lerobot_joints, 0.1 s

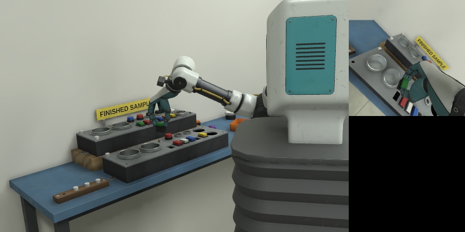R joints 9 36 114 19 -87 33, 464 -409 161, 0 0 -100, 92 -38 0, 27, tips 15 27 124, 24 69 125, 6 70 125, -10 42 56, -22 42 51. Torso joints 442. Base. Camera 35 927 535, 26 -93 -24, -96 -26 -6
{"j1.pos": 9.2, "j2.pos": 36.4, "j3.pos": 113.9, "j4.pos": 19.4, "j5.pos": -87.3, "j6.pos": 33.2, "grip.pos": 28, "thumb_x.pos": 15.1, "thumb_y.pos": 27.4, "thumb_z.pos": 123.5, "index_x.pos": 23.7, "index_y.pos": 69.0, "index_z.pos": 124.9, "middle_x.pos": 6.2, "middle_y.pos": 69.6, "middle_z.pos": 124.7, "ring_x.pos": -9.6, "ring_y.pos": 42.0, "ring_z.pos": 55.9, "little_x.pos": -22.0, "little_y.pos": 42.0, "little_z.pos": 50.6, "t1.pos": 441.9, "forward.pos": 0.0, "left.pos": 0.0, "turn_left.pos": 0.0}

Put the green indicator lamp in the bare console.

{"j1.pos": 5.1, "j2.pos": 34.9, "j3.pos": 113.0, "j4.pos": 13.0, "j5.pos": -86.0, "j6.pos": 40.7, "grip.pos": 13, "thumb_x.pos": 16.8, "thumb_y.pos": 45.1, "thumb_z.pos": 118.2, "index_x.pos": 22.4, "index_y.pos": 58.2, "index_z.pos": 122.1, "middle_x.pos": 5.9, "middle_y.pos": 59.7, "middle_z.pos": 121.5, "ring_x.pos": -9.8, "ring_y.pos": 41.9, "ring_z.pos": 56.2, "little_x.pos": -21.7, "little_y.pos": 42.0, "little_z.pos": 50.5, "t1.pos": 441.9, "forward.pos": 0.0, "left.pos": -0.1, "turn_left.pos": 0.0}
